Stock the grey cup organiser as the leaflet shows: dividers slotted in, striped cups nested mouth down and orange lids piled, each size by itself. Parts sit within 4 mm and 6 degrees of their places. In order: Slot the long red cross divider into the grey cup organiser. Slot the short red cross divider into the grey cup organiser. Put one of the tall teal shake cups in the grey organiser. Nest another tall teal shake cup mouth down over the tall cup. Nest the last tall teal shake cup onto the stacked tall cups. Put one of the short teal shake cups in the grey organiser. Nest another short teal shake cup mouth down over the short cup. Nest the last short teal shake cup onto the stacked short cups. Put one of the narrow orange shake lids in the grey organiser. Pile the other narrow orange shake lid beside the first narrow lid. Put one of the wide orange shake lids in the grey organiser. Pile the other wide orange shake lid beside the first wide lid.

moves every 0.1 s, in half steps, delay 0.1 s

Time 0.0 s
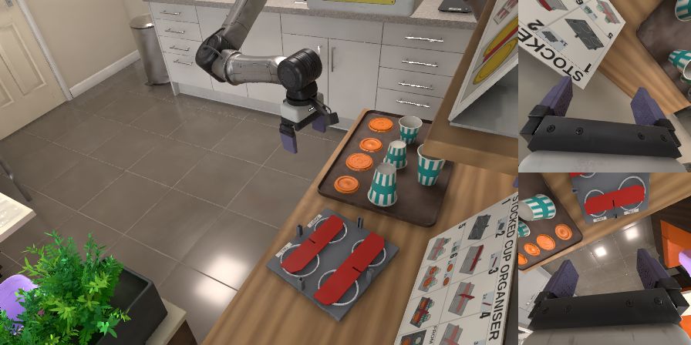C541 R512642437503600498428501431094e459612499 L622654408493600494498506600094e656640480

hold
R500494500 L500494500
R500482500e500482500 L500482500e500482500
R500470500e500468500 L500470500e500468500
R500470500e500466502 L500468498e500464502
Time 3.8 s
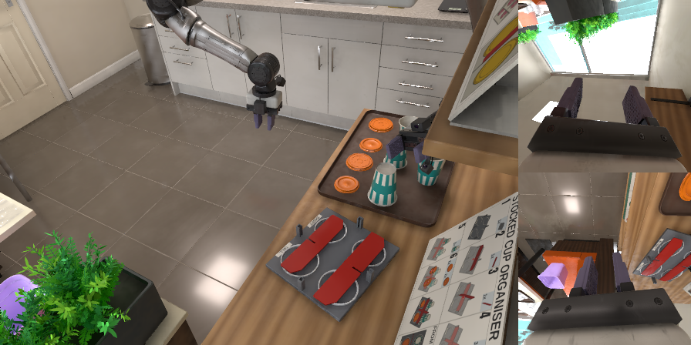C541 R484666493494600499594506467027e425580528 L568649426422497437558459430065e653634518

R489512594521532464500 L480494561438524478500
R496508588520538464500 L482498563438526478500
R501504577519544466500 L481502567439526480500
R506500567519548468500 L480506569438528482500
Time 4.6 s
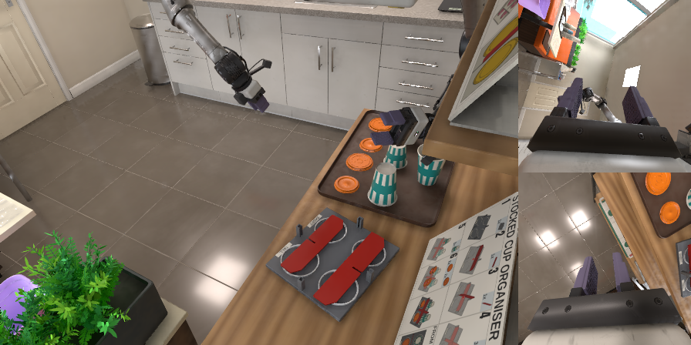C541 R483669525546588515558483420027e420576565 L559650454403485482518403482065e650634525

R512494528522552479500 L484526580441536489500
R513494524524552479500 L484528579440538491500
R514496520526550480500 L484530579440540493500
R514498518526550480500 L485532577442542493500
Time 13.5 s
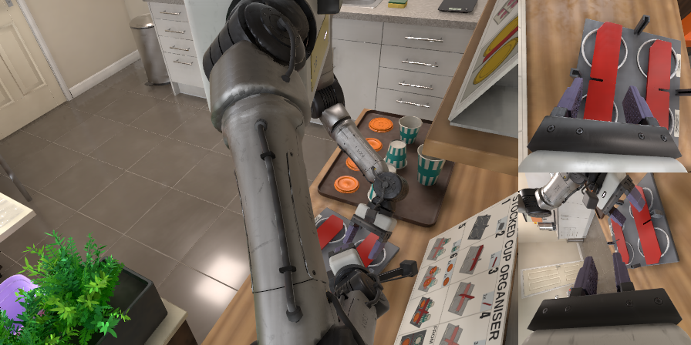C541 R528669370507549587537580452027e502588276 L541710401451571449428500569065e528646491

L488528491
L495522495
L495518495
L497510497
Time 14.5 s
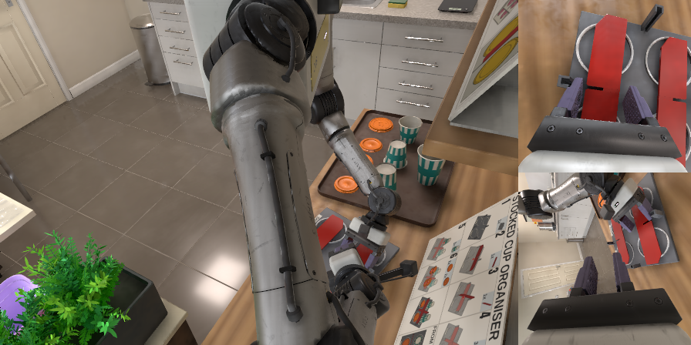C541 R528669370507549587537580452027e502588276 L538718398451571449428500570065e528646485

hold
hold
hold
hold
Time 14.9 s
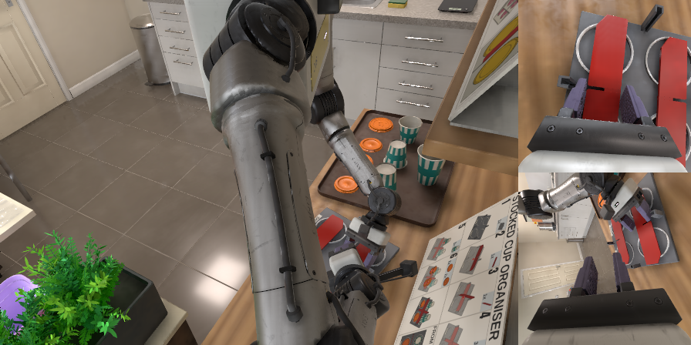C541 R528669370507549587537580452027e502588276 L538718398451571449428500570054e528646485

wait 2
L500480500
L500458500e489498518
L496434499493500494500e479496534
L488424497485500488500e473494543
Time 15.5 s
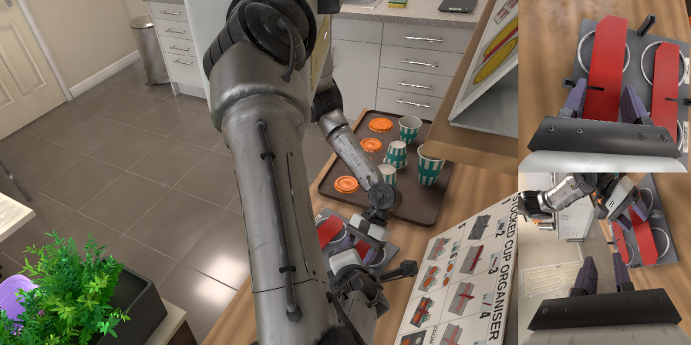C541 R528669370507549587537580452027e502588276 L538713398451571449428500569054e527646487

L481430495477500484500e468494545
L479442495472500480500
L477450494470500480500
L477450494470500478500
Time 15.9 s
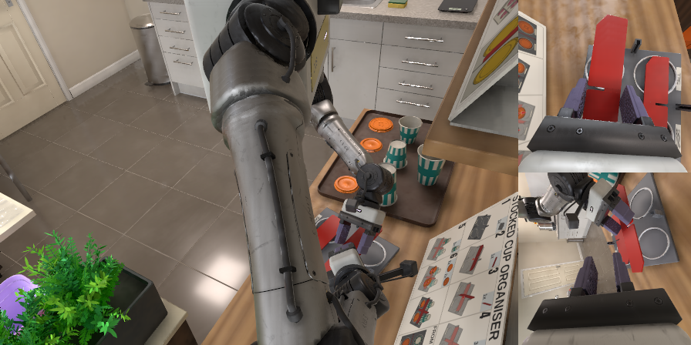C541 R528669370507549587537580452027e502588276 L534699397460567438429521568054e521645496

R498506508 L477452494472498479500
R496512516 L477452494470498478500
R494518525 L476454496472500480500
R493520529 L479454495474500481500
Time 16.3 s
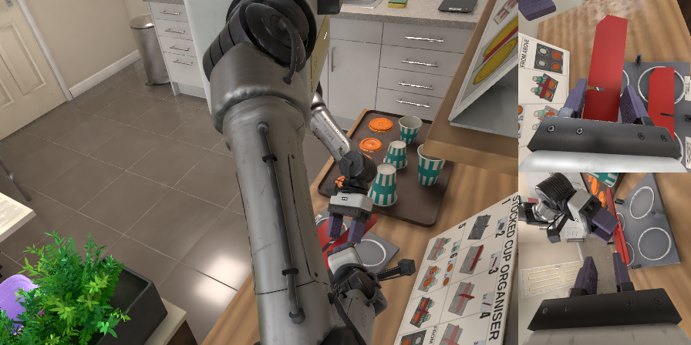C541 R527670372507549587537580452027e503590277 L529689396471559425434545561054e514643504

R494516525 L484464496479500484500
R494512517 L488474497484500490500e484492513
hold
R500502502
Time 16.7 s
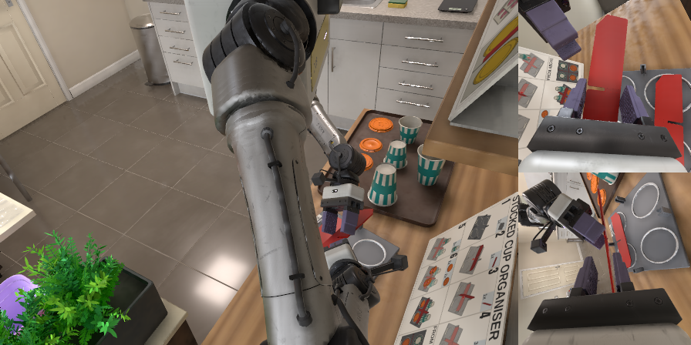C541 R526674377507548587537580452027e504595280 L526682396476550417439559553054e510640508

hold
hold
R497510512500498500500
R494518523
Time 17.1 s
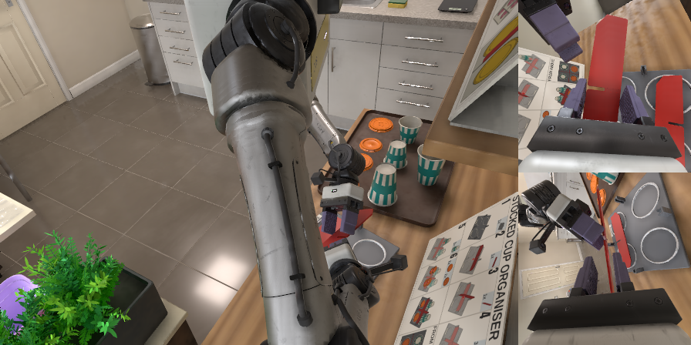C541 R526674377507549587537580452027e504595280 L526682395476550417439559554054e510640508

R494524532
R492524533502500500500
R491520529
R492516523
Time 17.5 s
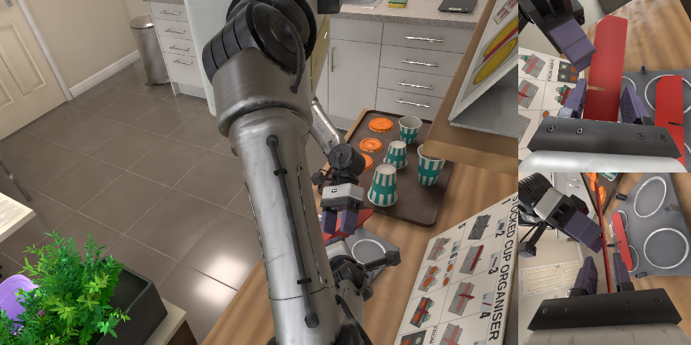C541 R525679383506548588537580453027e505601283 L526682395476551417439559554054e510640508

R497510514 L500498500
R499504504
hold
R498500500500500500472
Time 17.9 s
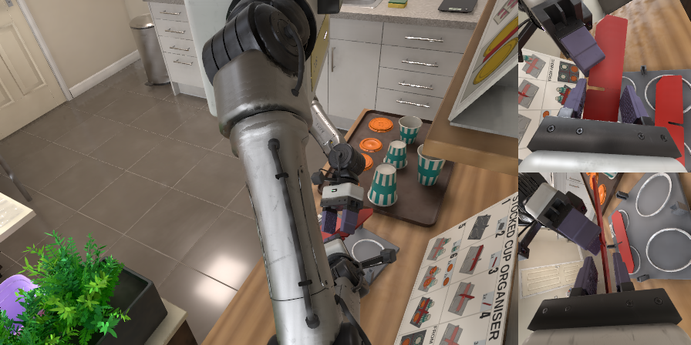C541 R524680385507548588537580453027e505604285 L526682395476550417439559554054e510640508

R500500500
hold
hold
hold
hold
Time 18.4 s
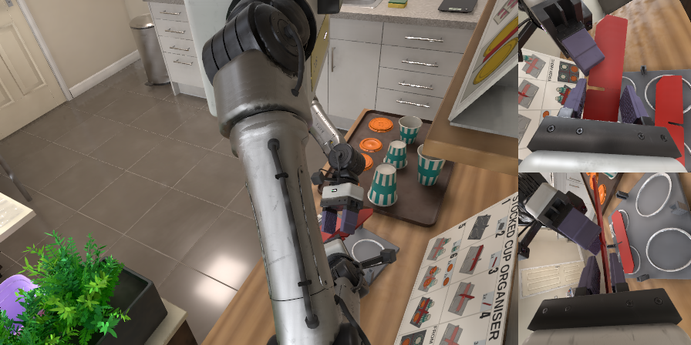C541 R524680385507548588537580453010e505604285 L526682395476550417439559554054e510640508

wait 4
L500500500500500500511
hold
hold
hold
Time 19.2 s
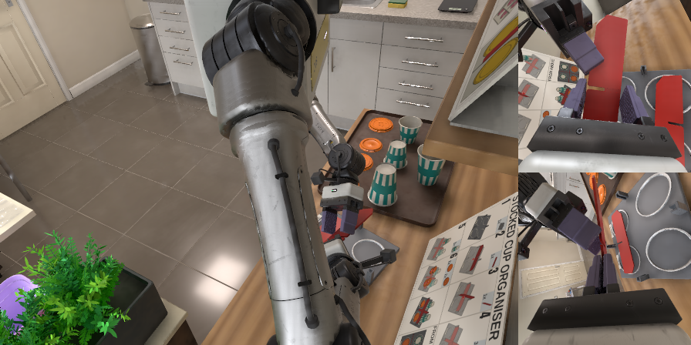C541 R524680385507548588537580453003e505604285 L526682395476551417439559554054e510640508

hold
hold
L500494508
L500482523
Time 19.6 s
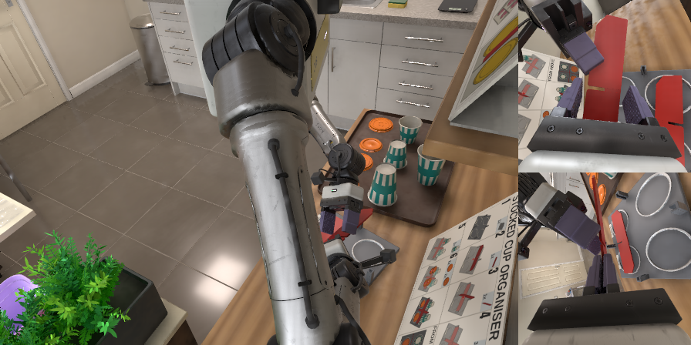C541 R524680385507548588537580453003e505604285 L526682395476550417439559554065e510640508

L499488543505500503500
L497506559515500512500
R499502504497500497500 L494526564524500519500
R498506508492500492500 L492538564528500521500
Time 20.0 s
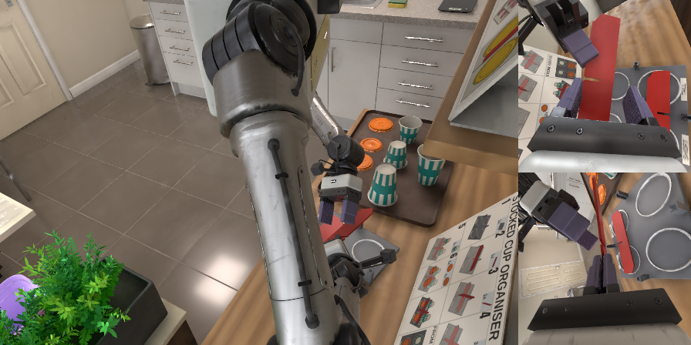C541 R524680385507548588537580453003e505604285 L526681403474554420437554556065e510638515

R496512516486498484500 L493544562528500521500
R495518521481498477500 L491546562528500521500
R496518526476498471500 L491544562528502521500
R494520525475498469500 L491544562530502522500
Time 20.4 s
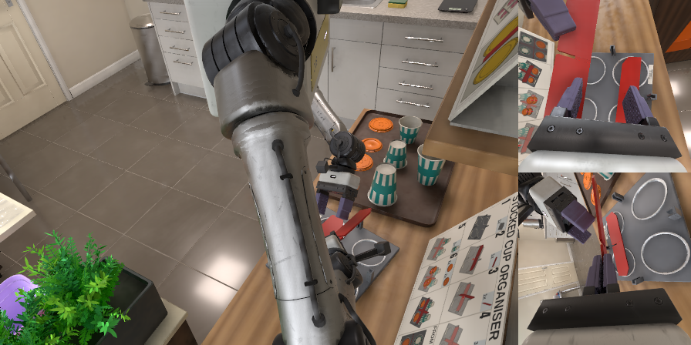C541 R523683388511555583546571447003e507606287 L524689416465563431431532565065e511635520

R496518524475498469500 L493544558528500520500e508496510
R494520523474498471500e506530524 L494542554527500517500e504496507
R494518525474498471500 L493540546521502516500
R496518526476498471500 L495536530514502512500
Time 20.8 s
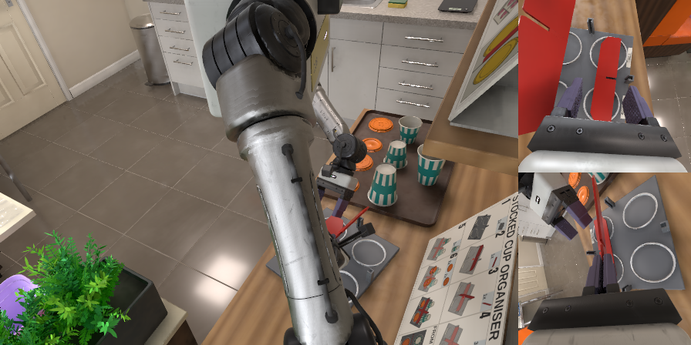C541 R522687393524565572560549436003e510612291 L523698429455570444428508569065e513634523

R496518524476498471500 L498526516507500506500
R494518523475498469500 L499512504
R494520525474498471500
R496526524476498473500 L500500500
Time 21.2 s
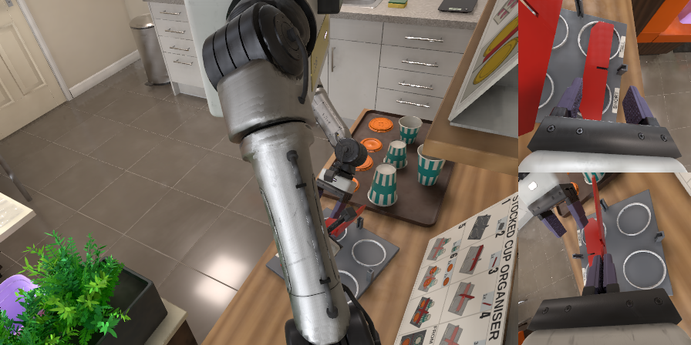C541 R521690398537570561569523431003e509619298 L522704433451571449428500569065e514634523

R498530518481498477500
R497534514487498484500
R498530508494500492500
R501516502497500495500
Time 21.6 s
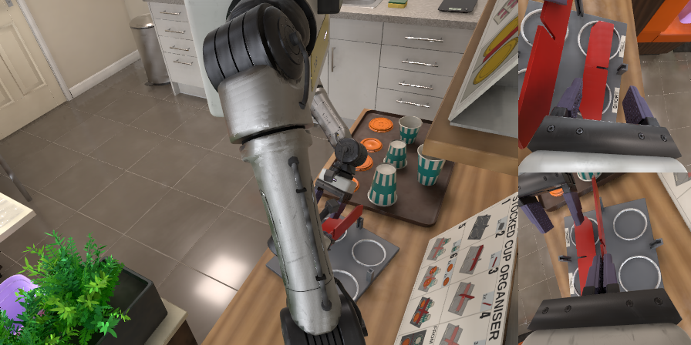C541 R520697402548571552572502430003e507626306 L522704433451571449428500569065e514634523

hold
R498498500
hold
R500504500
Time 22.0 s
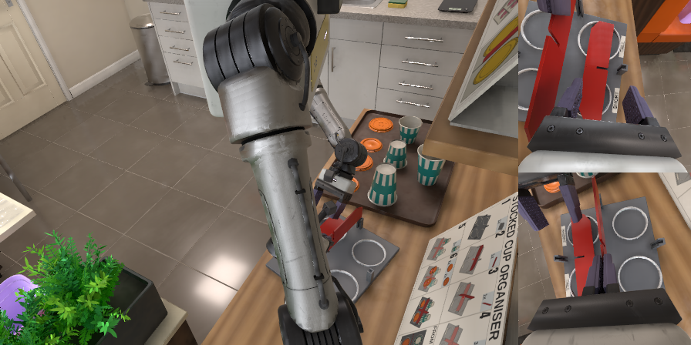C541 R520699402550571551572499430003e507628308 L522704433451571449428500569065e514634523

R500514498500500502500
R500522500
R500524500
R500530500
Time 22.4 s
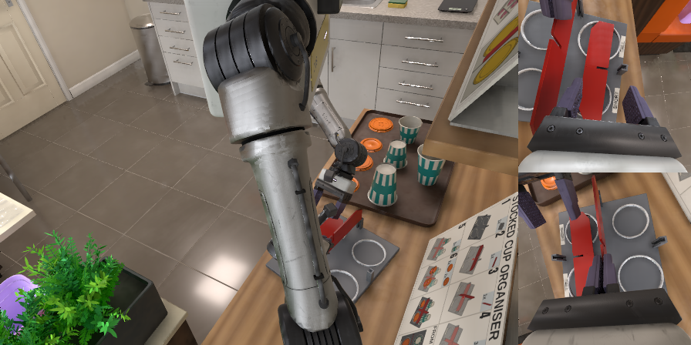C541 R520702403549571551572500430003e507629309 L522704433451571449428500569065e514634523

R500538498
R500540500e502512517
R500530500
R500518498
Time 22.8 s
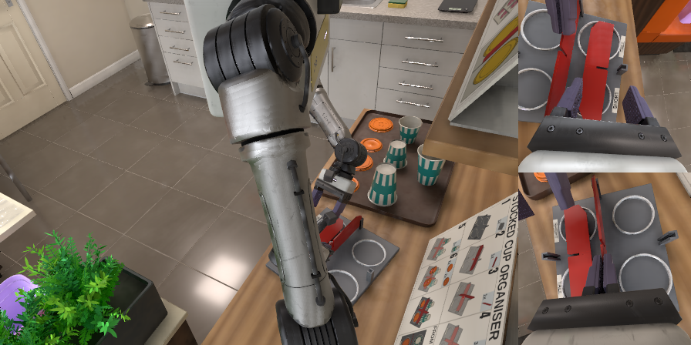C541 R520708403549571551572500430003e506630311 L522704433451571449428500569065e514634523

hold
hold
hold
R500500500498500501523
hold
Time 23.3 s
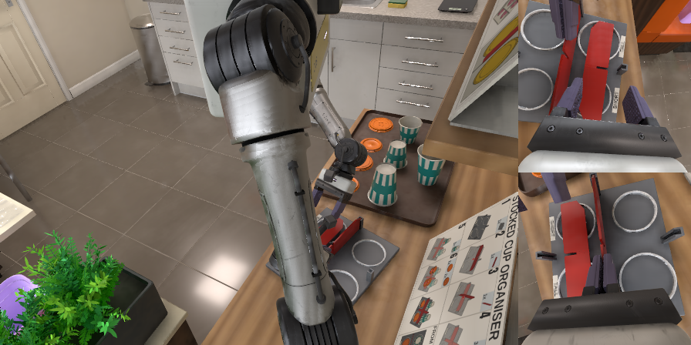C541 R520711403549571551572500430003e506631312 L522704433451571449428500569065e514634523

hold
hold
hold
R500500500
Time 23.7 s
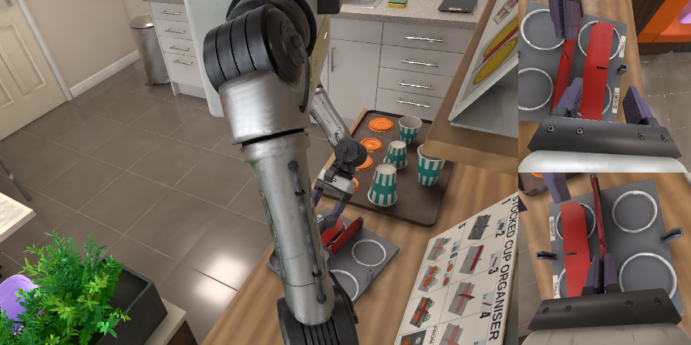C541 R520711402549571550572500430009e506631313 L522704433451571449428500569065e514634523

hold
hold
hold
hold
R500478500 L497508481
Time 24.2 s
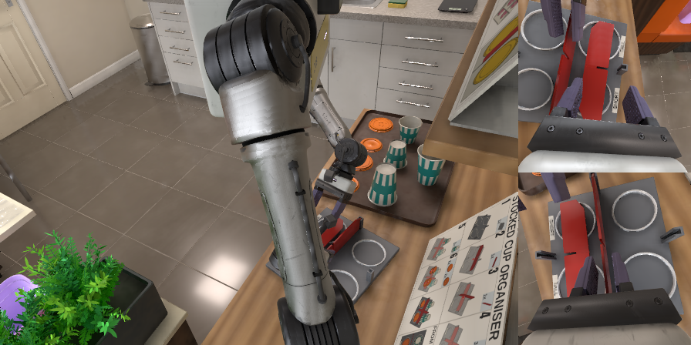C541 R520711402549572550572500430026e506631313 L522704433451571449428500569065e514634523

R500452498502502500500 L492520459
R497424489505502503500 L481540444
R492410483512502509503 L474556446
R486410476521504516500 L474552463
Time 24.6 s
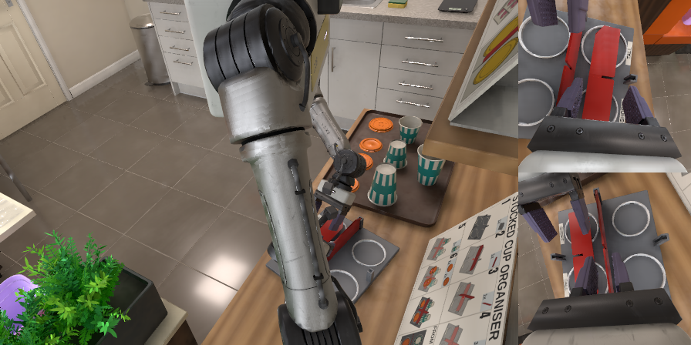C541 R520699401548571552571503430026e507628308 L519710425451571449428500569065e514638516

R483418469526504521500 L483540479
R482424465529504524500e482436433 L490530491
R482426465531506524500e475434436 L493524494500502498485
R480428464531506522500e466432440
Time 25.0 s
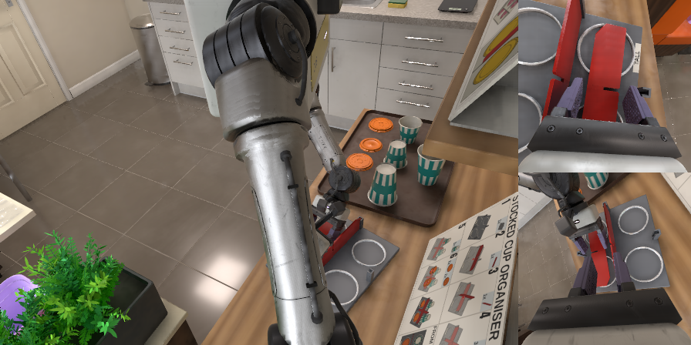C541 R516682395539568562567526430029e504616295 L516718420451571449428500569065e513641508

R480430466530504522500 L498504500500500500500
R486444474523504516500
R490460481515502512500
R494480490509502506500
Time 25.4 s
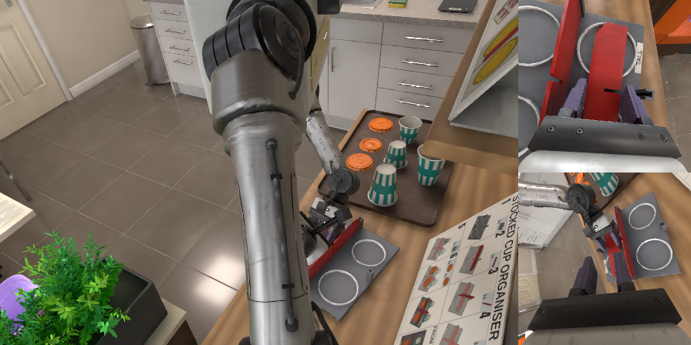C541 R513669388533560573559547434029e497603284 L516719420451571449428500570055e513641507

hold
R500500500502500500500
hold
hold
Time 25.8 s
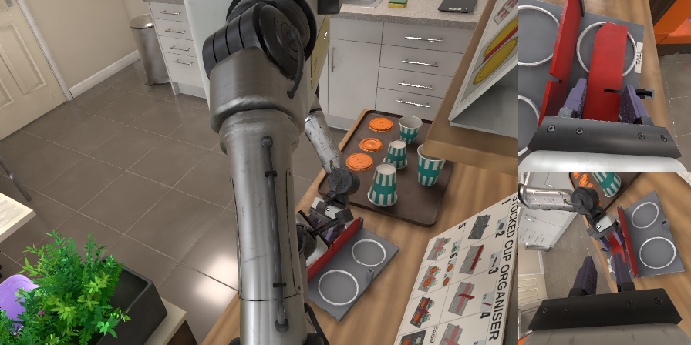C541 R513667388532559574558550436029e495601282 L516719420451571449428500570054e513641507

hold
L500480500
L500456500e489492520
L502430499495500495500e484486531
L501420494490502491500e485482535
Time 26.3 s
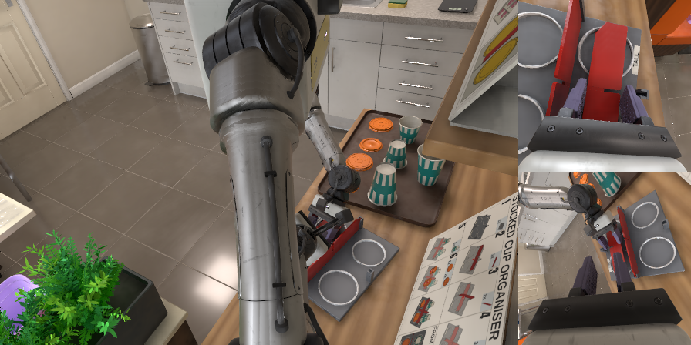C541 R513668388532559574558550436029e495601282 L516713420451571449428500570054e511640511

L502432490482504483500
L503456488477504478500
L501470488473502475500
L503476486473502475500
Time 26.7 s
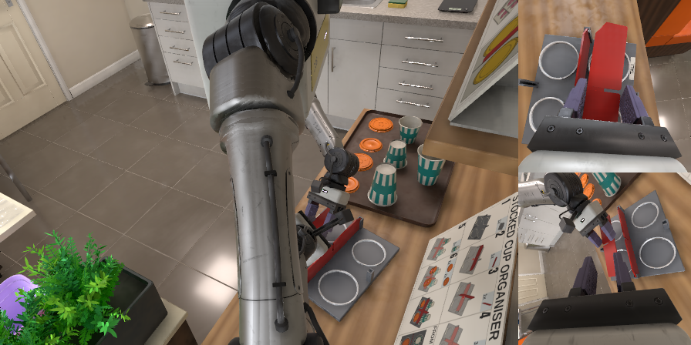C541 R513668388532559574558550436029e495600282 L516701418458570442431516570054e509637516

L503478486473504475500
L503478486473504475500
L503478486473502475500
L503478488472502472500
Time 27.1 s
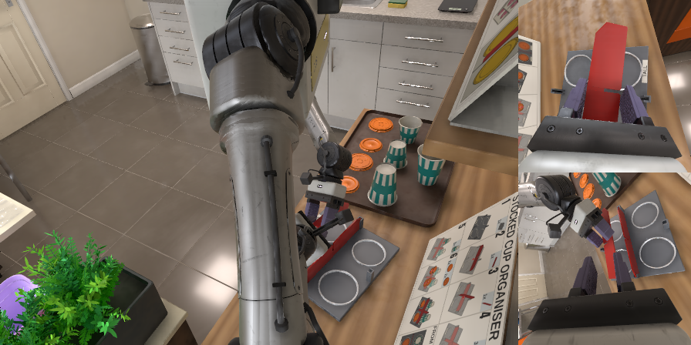C541 R513668388532559574558550436029e495601282 L517696416469565430438541566054e508635520

L503478488474504473500
R501502502 L503478488473504475500
R500508506 L503478486473504475500
R501514513 L503478488473504475500
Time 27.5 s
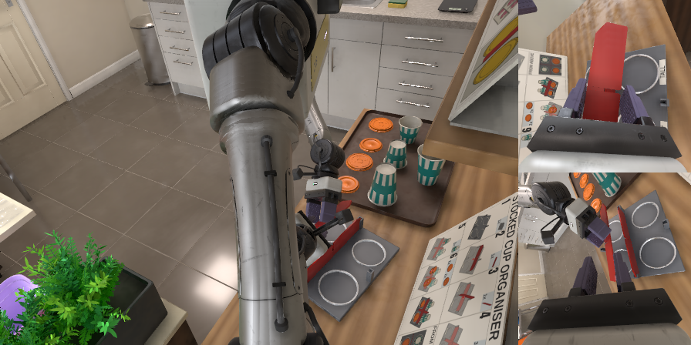C541 R513668388532559574558550436029e495601282 L518691413480554418451567556054e511633524

R501522519 L501476488473504475500
R504526524 L502478490475502475500
R503522519 L502482490480502481500
R502516515 L501488494486502488500e549500502
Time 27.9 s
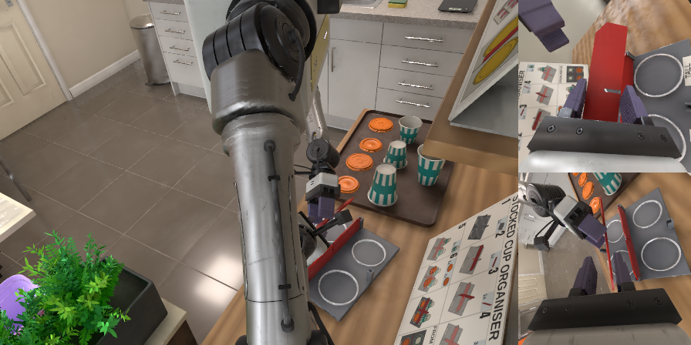C541 R513672392532559574558550436029e497607286 L518687410487542410466583544054e521633526

L501494496491502494500e531500502
Le512500501
L498498501500500500500e504500501
hold
